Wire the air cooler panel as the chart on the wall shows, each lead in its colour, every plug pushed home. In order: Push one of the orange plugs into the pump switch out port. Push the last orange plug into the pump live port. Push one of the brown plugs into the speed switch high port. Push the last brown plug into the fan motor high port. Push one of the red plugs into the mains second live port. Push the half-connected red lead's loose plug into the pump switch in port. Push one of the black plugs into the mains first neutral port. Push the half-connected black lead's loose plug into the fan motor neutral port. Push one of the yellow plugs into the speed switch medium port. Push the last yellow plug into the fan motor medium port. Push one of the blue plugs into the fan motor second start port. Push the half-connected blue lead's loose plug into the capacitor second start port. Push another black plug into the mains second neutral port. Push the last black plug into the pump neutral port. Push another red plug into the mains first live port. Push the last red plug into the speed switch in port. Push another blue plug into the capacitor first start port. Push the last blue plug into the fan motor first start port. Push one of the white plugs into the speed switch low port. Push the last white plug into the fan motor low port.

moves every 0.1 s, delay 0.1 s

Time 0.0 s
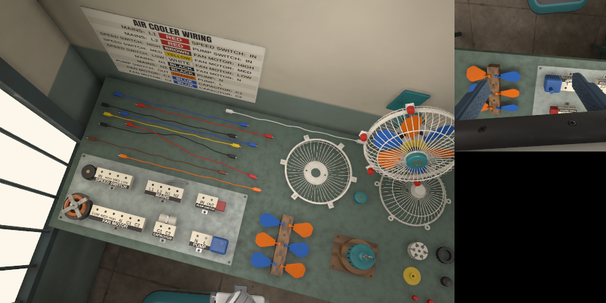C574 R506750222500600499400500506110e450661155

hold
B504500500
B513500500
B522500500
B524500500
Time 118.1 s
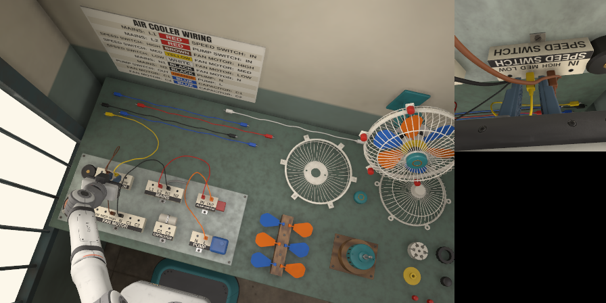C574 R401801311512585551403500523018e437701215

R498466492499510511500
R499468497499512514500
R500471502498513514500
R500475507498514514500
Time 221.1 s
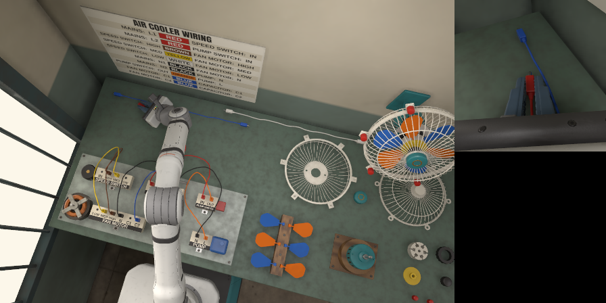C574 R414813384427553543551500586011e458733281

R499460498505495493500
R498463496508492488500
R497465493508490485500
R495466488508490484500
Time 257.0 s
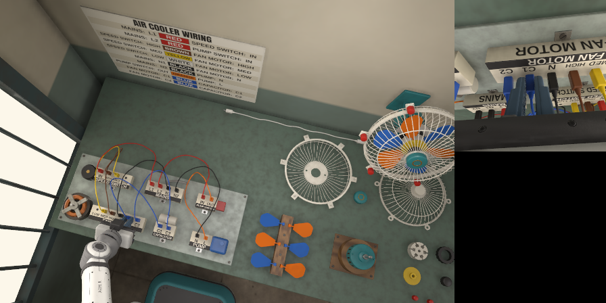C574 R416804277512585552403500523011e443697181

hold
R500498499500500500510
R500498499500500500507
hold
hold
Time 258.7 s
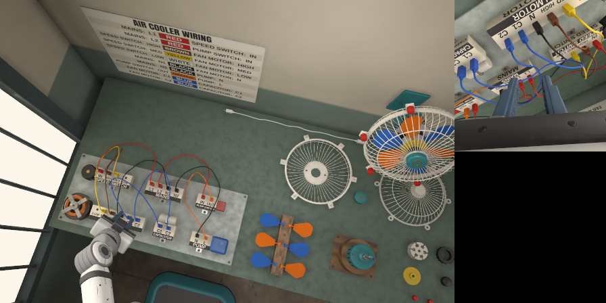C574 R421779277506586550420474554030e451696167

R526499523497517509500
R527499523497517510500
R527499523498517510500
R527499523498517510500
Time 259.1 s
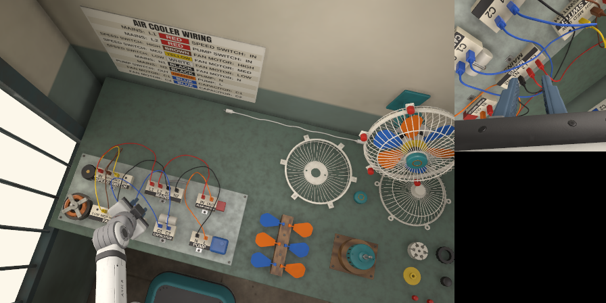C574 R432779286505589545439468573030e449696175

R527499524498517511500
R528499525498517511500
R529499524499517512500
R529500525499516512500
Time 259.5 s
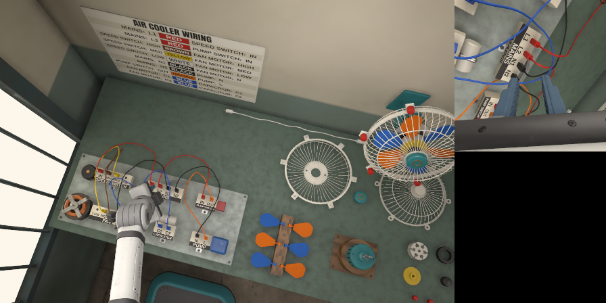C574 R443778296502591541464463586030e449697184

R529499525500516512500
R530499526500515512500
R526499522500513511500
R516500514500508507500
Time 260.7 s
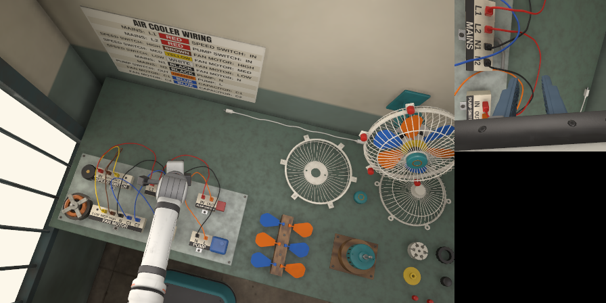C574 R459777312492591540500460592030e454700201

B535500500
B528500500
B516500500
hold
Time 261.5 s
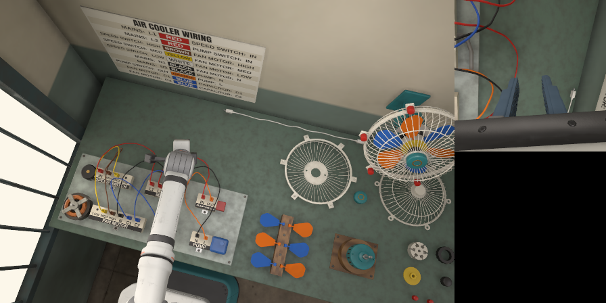C574 R462778328492591540500460592030e457700216

R511504509499505506500
R522509519498510512500
R529512525498513515500
R528511524499513516500
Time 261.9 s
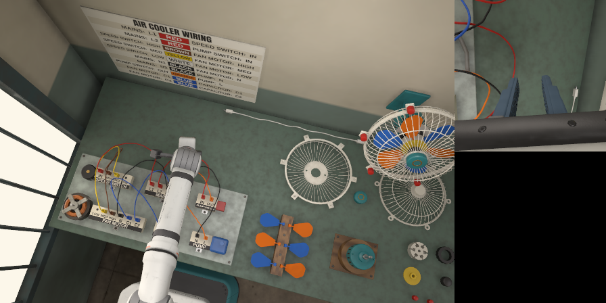C574 R466779332488591539509462592030e460702220

R528510523500513516500
R529512525500512516500
R529512525501512516500
R529511525501512517500
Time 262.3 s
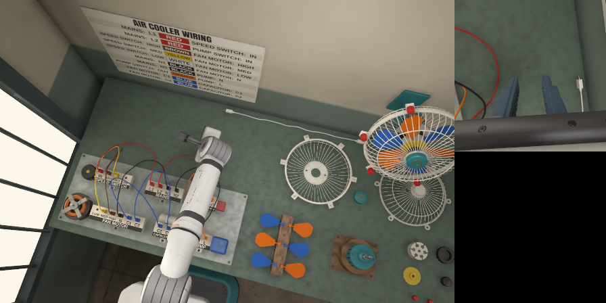C574 R476783340476588540530467589030e468708232

R530512525502511517500
R530512526503511517500
R530512526503510517500
R530512526504510517500
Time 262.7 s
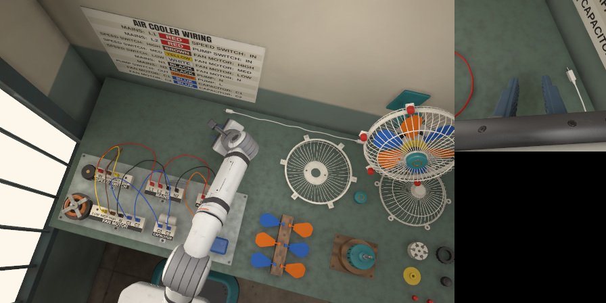C574 R489789352462579547553477581030e478716242

R530514527505509517500
R529515527505509517500
R523520526505508518500
R516526525504506517500
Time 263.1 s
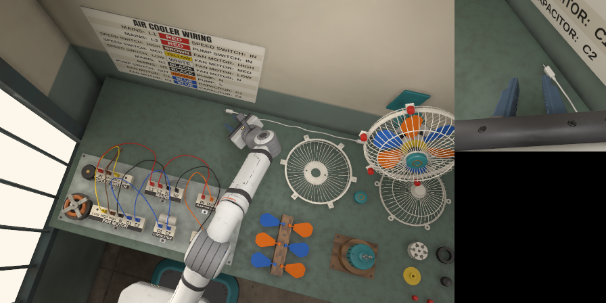C574 R501794364451566557568488573030e489728252

R508527521503504513500
R501523515502502508500
R498514507
R499505502500501501500
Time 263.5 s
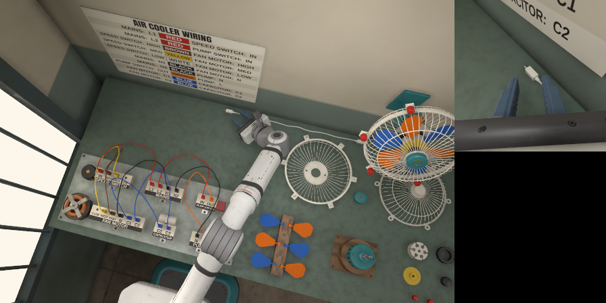C574 R505805372443554562573499568030e496742260

hold
hold
R493503509
R487506516500499500500
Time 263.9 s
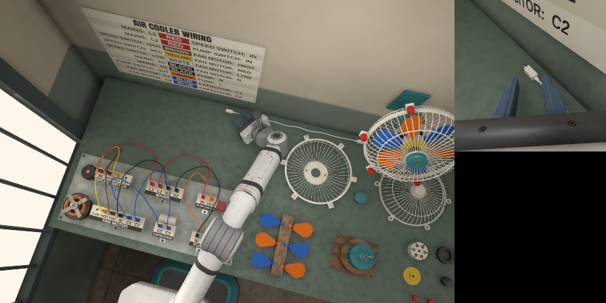C574 R505806373443553563574500567030e496742260

R484509519
R488509515
R491508511
R493510508
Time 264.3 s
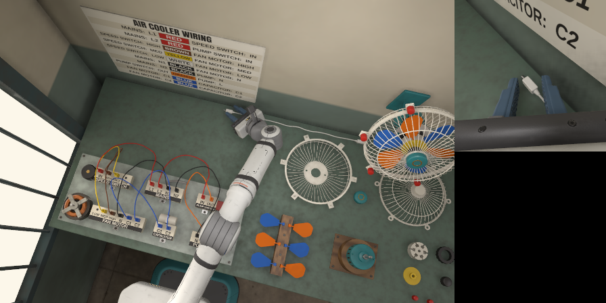C574 R500809379442553562573500568030e494747265

R497509504
R499508501
hold
R500502500
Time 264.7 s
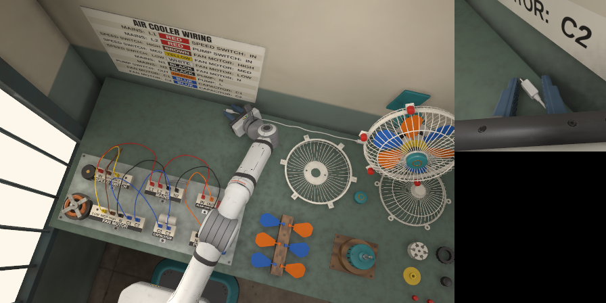C574 R498813381442553562573500568030e494750266

hold
R500501500500500500470
hold
hold
hold
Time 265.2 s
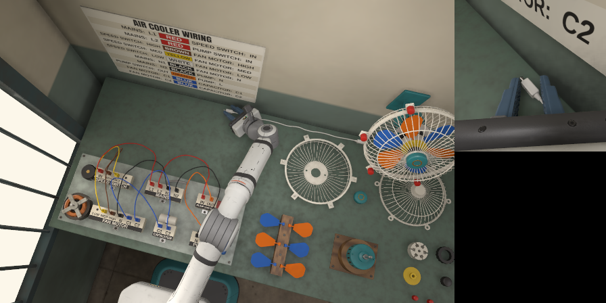C574 R498813381442553562573500568021e494750266

hold
hold
hold
hold
R498486492500500498500
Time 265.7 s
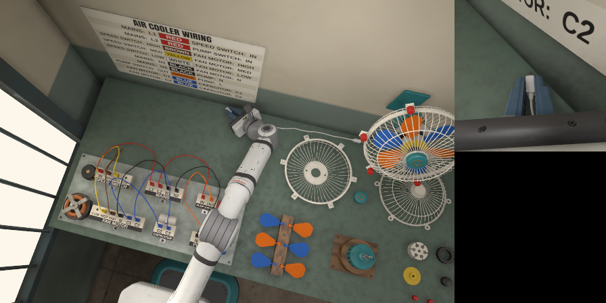C574 R498813381442553562573500568011e494750266

R495472482499499496500
R487461472499496492500
R479465470498493488500
R467476482498490485500
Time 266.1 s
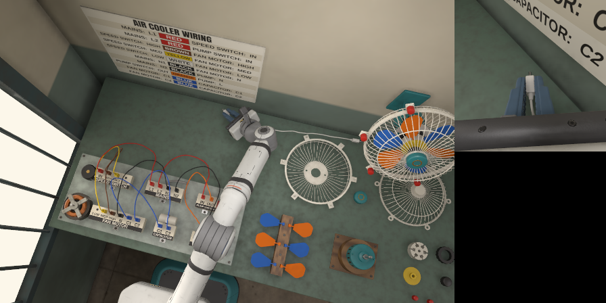C574 R495802373445558560571495570011e491740261

R458486496499488484500
R453495507500486485500
R453496510501486485500
R454495510502486485500
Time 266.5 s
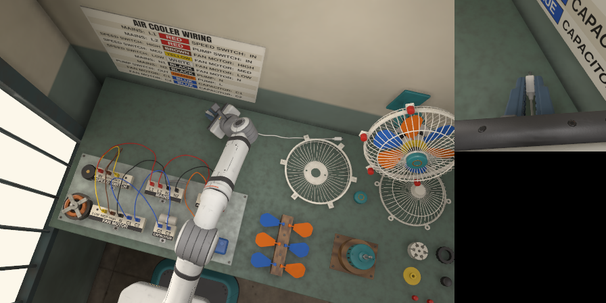C574 R478797372449569550555482581011e480730257

R453495511503487485500
R453496511504487486500
R453496510504487486500
R454496510505487486500
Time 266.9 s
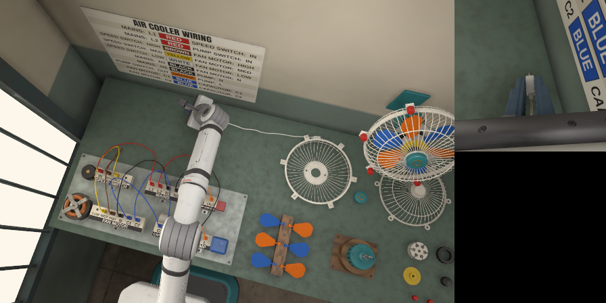C574 R459795376455577545534468589011e470730260

R453497510505487486500
R453496510505487486500
R453496511506487486500
R453496511507487486500
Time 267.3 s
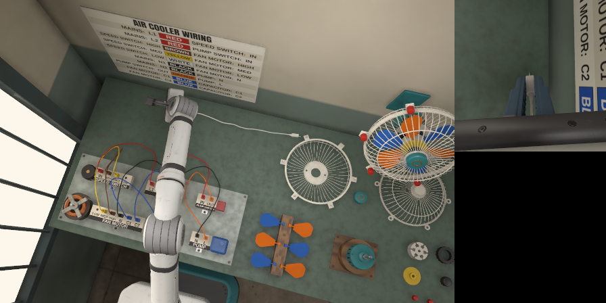C574 R442794379462582543513458590011e459731262

R452496510507487486500
R453491506508488486500
R456484501508488487500
R469472487508489486500
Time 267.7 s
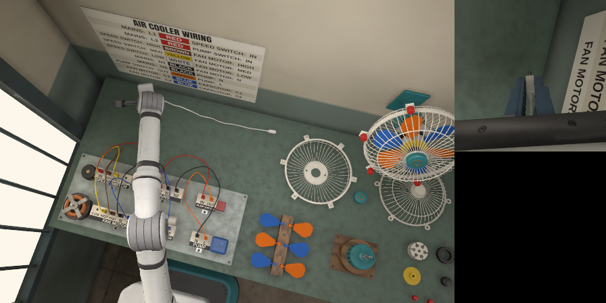C574 R421792383472584546484448584011e448733264

R483464473506491485500
R491469456503491484500
R493482448500490484500
R493495445499489483500
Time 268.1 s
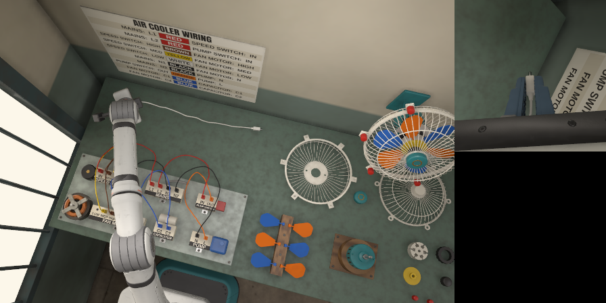C574 R414780370483585549462448576011e442722253

R494498443499489483500
R493500443499488484500
R493500445499488485500
R493501447499487485500
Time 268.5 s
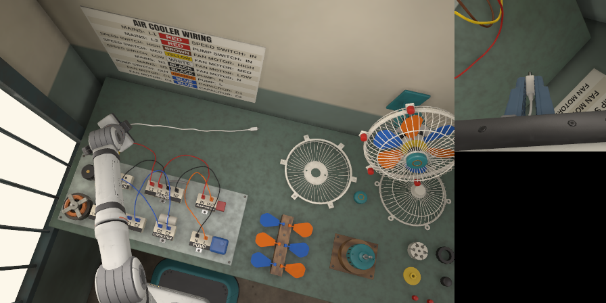C574 R412779347494588548439459568011e441709235

R493500447500486485500
R494500448501485486500
R494500449502485487500
R494500451502485487500
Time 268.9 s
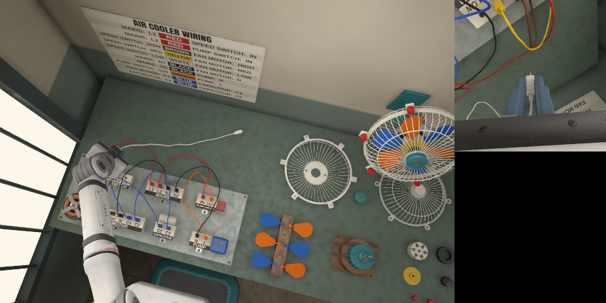C574 R409779326503587549420473553011e442702218

R494501453502485487500
R495507459501485488500
R495517468500486488500
R497530483498488488500
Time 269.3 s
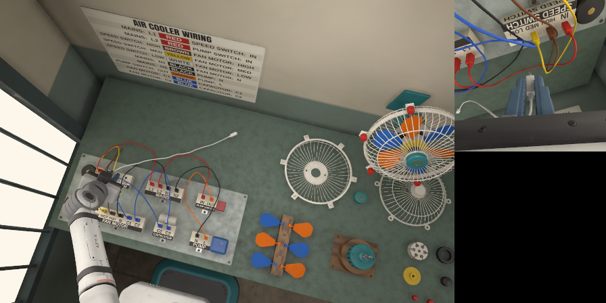C574 R408781308507585553407486534011e445698203

R499538495497491488500
R500537501497495493500
R500528501
R501515500500500500500
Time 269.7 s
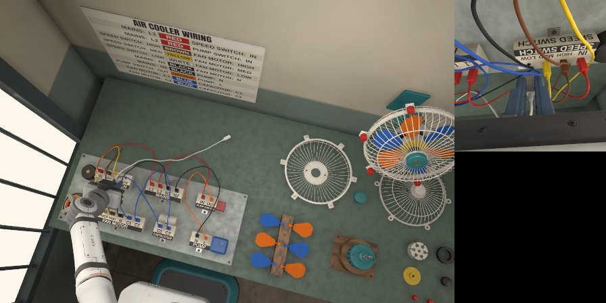C574 R407793306512585552403500524011e442699206

hold
hold
hold
hold
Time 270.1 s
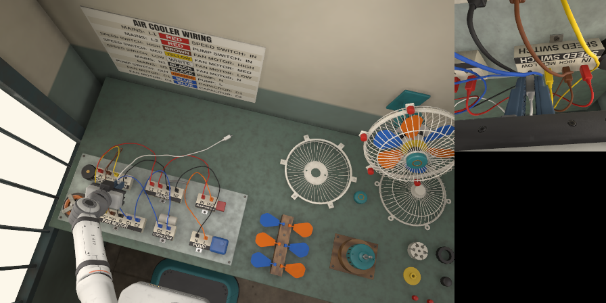C574 R407797306512585552403500523011e441699208

hold
hold
R500499501
hold
hold
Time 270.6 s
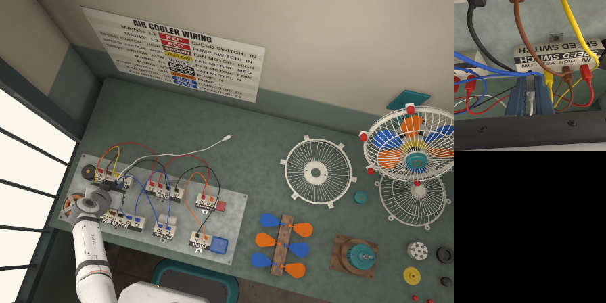C574 R407797306512585552403500524011e441699208

hold
R501507500
R502513502
R502513505
R502508508
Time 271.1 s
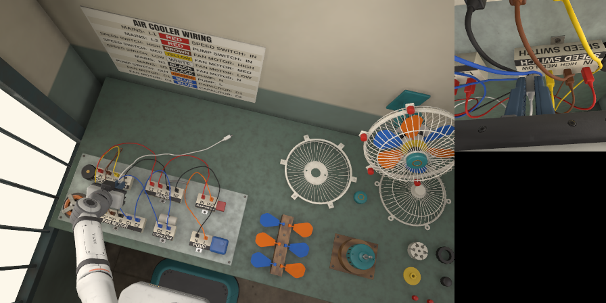C574 R408800306512585552403500524011e441699209

R500504511
R499501514
R500500515
R502500513
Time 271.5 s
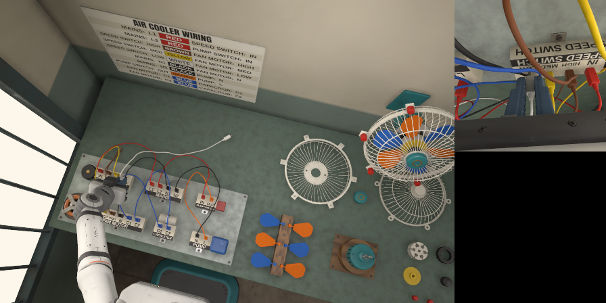C574 R408802310512585551403500524011e439701213

R505500508
R505500502
R503499496
R500499493
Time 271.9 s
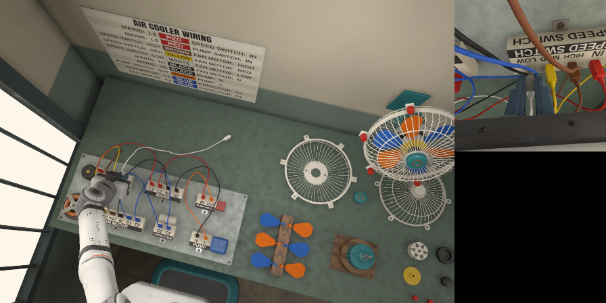C574 R409802314512585551403500524011e439701215

R499501494
R499503496
R499506498
R499509499
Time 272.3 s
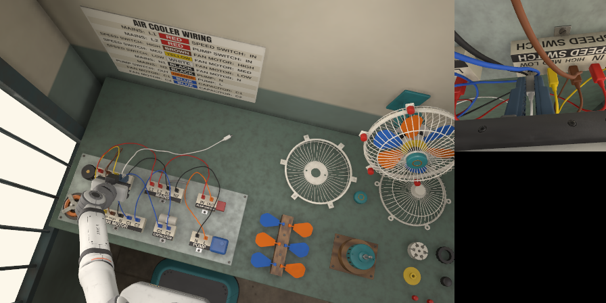C574 R409802312512585552403500524011e439701214

R500513500
R500516500
R500515500
hold
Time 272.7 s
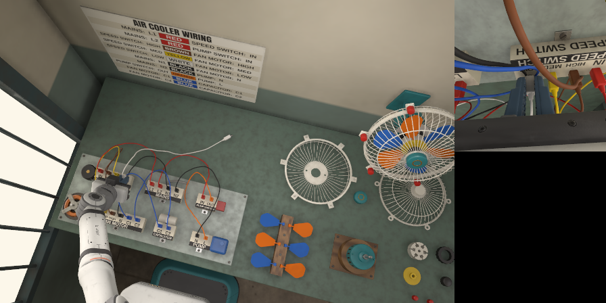C574 R409804312512584553403500524011e438701215

hold
R500507500
R500501500
R500499500
